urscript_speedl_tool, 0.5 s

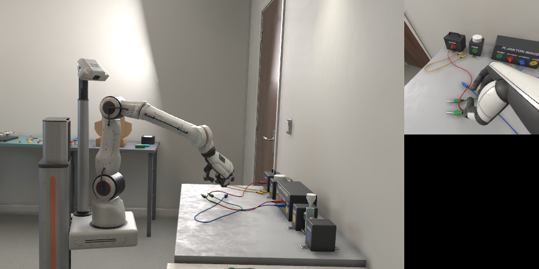R 79 428 1886, -20 85 48, 98 21 4, 10, tips 24 44 155, 25 90 157, 9 61 105, -14 57 93, -31 56 84. Base. Camera 507, 0 11 99, 100 -3 0

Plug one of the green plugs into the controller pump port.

speedl(in_tool([0.013, -0.030, 0.086, 0.18, -0.06, -0.25]), a=5)
rq_move(236)
set_thumb([0.000, 0.000, 0.000])
set_index([0.000, 0.000, 0.000])
set_middle([0.000, 0.000, 0.000])
set_ring([0.000, 0.000, 0.000])
set_little([0.000, 0.000, 0.000])
set_base([0.000, 0.000, 0.000])
